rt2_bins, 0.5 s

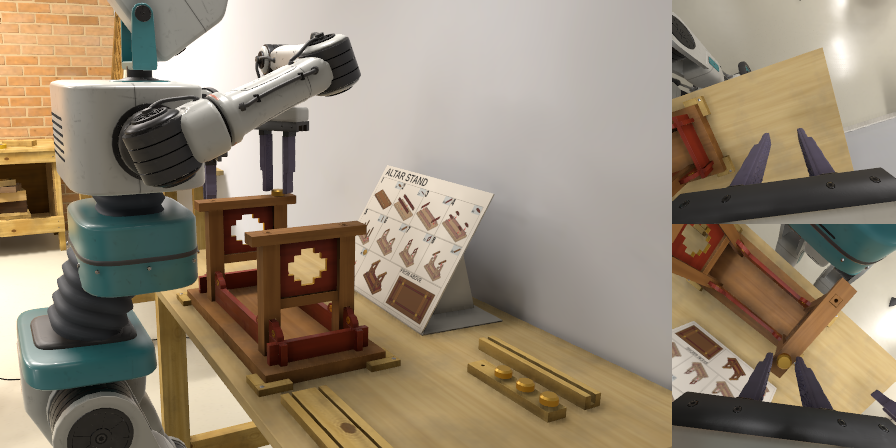R 365 107 252, 0 0 -100, -51 86 0, 41. L 311 420 159, 0 1 -100, 17 98 1, 49. Base. Camera -170 -1189 494, 45 86 -22, 89 -46 1

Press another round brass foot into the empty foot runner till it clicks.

0 151 54 139 129 128 75 164 128 128 128 128 128 128 157 128 128 128
